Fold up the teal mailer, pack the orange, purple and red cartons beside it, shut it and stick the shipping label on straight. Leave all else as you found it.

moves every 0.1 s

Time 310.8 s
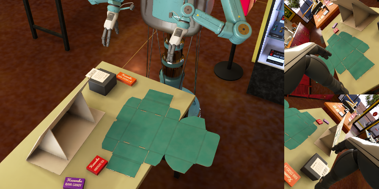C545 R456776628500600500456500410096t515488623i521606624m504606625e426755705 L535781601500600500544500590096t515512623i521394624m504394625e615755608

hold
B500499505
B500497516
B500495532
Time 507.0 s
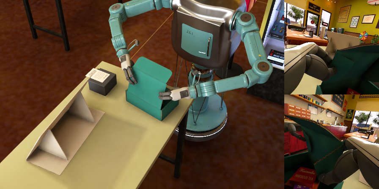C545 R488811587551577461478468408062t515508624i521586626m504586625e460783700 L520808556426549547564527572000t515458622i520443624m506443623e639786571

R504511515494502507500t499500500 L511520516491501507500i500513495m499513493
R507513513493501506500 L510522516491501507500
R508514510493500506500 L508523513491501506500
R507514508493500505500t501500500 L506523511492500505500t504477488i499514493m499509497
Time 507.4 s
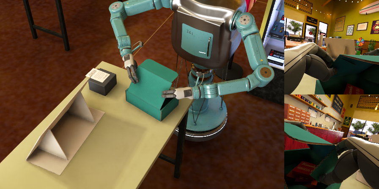C545 R489815592543577454479458411063t514508624i521586626m504586625e460786707 L524811561421546541560542568000t514459622i521445624m505442623e645800578

R504511505495500504500 L505519508494500504500
R502505502 Lt506476488i499512494m499512496
Rt502501500 L501509502
hold
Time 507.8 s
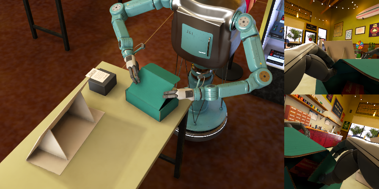C545 R491818594540576449481452414063t514507624i521586626m504586625e461789710 L525815563418544537557551564001t512459622i520446623m504439625e646808583

hold
Rt502501500 Lt508476488i501511495m500514494
R500501499
R499501498t502502500
R499501498
hold
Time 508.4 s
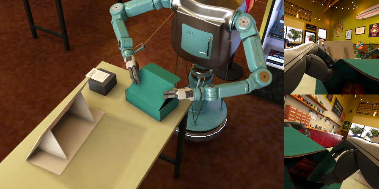C545 R491818594540576449482452414063t516507624i521586626m504586625e461789709 L525815563418544537557551564001t512459622i522446623m504439625e646809583

hold
R492500506503504500500t500501500i500498500m500497500
R483497512506509500500t500504500m500499500
R479485510508511499500t500508500i500496500m500498500
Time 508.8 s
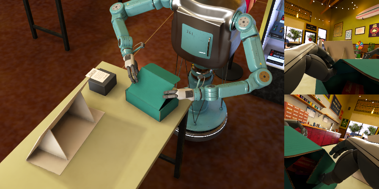C545 R487818596537579450476456413061t516508624i521584626m504584625e461790712 L525815563418544537557551564001t512459622i522446623m504439625e646809583

R480472504508511499500t500510500i500495500m500498500e495484502
R490463497508511500500t500509500i500494500m500496500e495482491
R502460492508511500500t499498500i500499500m500498500e497485481 Lt509476488m501515493
R520464487508511500500i500502500e500489468
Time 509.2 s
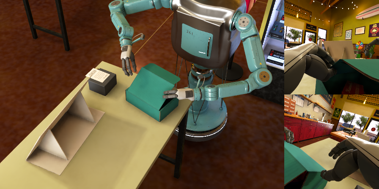C545 R483804596530584454462466414048t516517624i521579626m504581625e459783709 L525815563418544537557551564001t513459622i522446623m504439625e646809583

R535472485508511500500e503492457
R547483485508511500500e508495449
R551492487507510500500e513496447
R545500491506508500500
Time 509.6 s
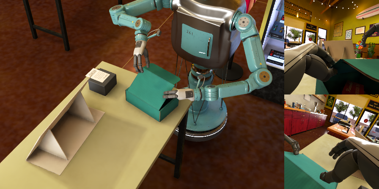C545 R501795590523588459449476418054t515512624i521581626m504581625e463781689 L525815563418544537557551564001t514459622i522446623m505439625e646809583

R536505494505507500500
R531507495504506500500
R531507494504505500500
R530509493504505500500 Lt508476488i498510496m500516493
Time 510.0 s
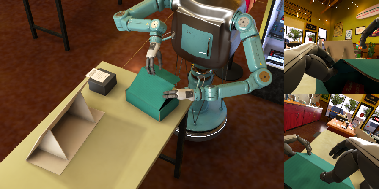C545 R515798588519591463441481421054t515512624i521581626m504581625e469781674 L525815563418544537557551564001t514459622i522446623m505439625e646809583

R529510492504505499500
R528510491504505499500e522499472
R526509491504505500500
R516505494
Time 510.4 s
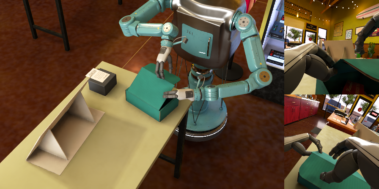C545 R527802585517593467435485425054t515512624i521581626m504581625e479781662 L525815563418544537557551564001t514459622i521446623m506440625e646808583

R506502498501501500500
hold
hold
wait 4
R499500500
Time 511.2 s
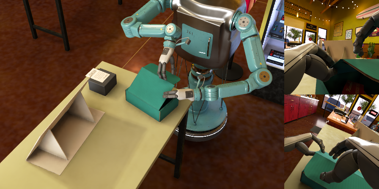C545 R529802584517593468435486426054t515512624i521581626m504581625e480781661 L525815563418544537557551564001t514459622i521446623m507440625e646809583

Lt509476488i499509496m498516492
hold
hold
R496506495496501503500 L498503499503501497500
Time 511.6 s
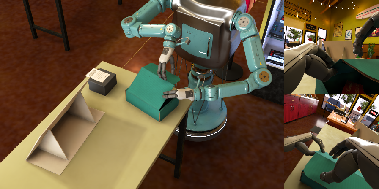C545 R528802584517593467435485426054t515512624i521581626m504581625e480781661 L525815563418544537557551564001t513459622i520446623m504439625e646809583

R492511491493501506500 L497501497505501495500
R491514490491500508500 L497501497504500495500
R491516491491500508500t500501500
R493518492491500508500 L501505500
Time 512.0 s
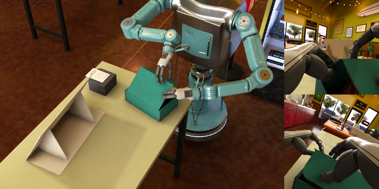C545 R525807580506589455437469429056t515510624i521581626m504581625e479785663 L524814562420545539559547566001t513459622i520446623m504439625e645804580

R493518492492500507500 L502507502499500500500
R495513495495500505500t500503500 L502507501
Rt500504500
R499502499 L501505500i500508496m501518491
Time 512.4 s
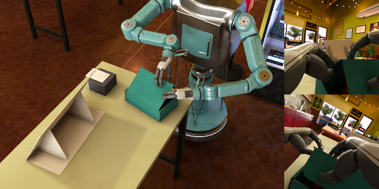C545 R523811579501587450439461431056t516510624i521581626m504581625e479788664 L524814563419545538558549565001t513459622i520446623m503439625e645806581

Rt499504500
R499503499499501500500t499505500
R498507498497500503500e500501501 L502507501500501499500
R497511498495500505500e500504502 L503510502499501500500
R497513498494500505500t499504500e501507503 L503511503499500500500
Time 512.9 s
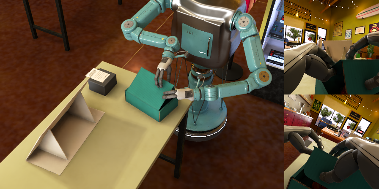C545 R523813578498584446441456432054t516512624i521581626m504581625e479789665 L525815563419544538557551564002t512459622i520446623m503439625e645809583

R499512499494500505500 L503512503499500500500
R499508499 Lt512475487i500507497m502518491
hold
L501506501501501498500
